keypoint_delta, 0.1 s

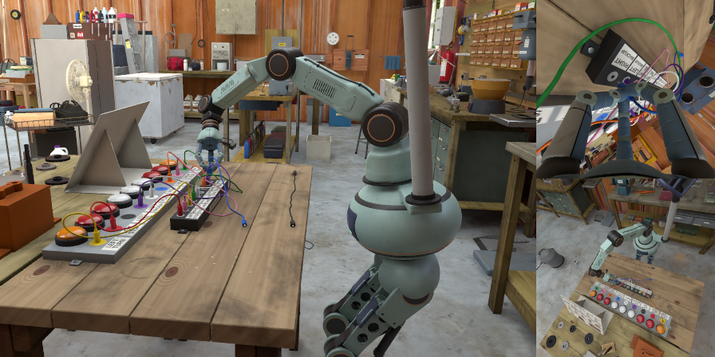R -192 386 1494, 5 74 -67, 4 -67 -74, 1, tips 0 -5 142, 11 1 144, -10 2 144. Base. Camera 464, 0 27 96, 100 -1 0

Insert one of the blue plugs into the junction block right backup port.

R500504499500516518502484482t500518487i468487473m531486474 B500500500
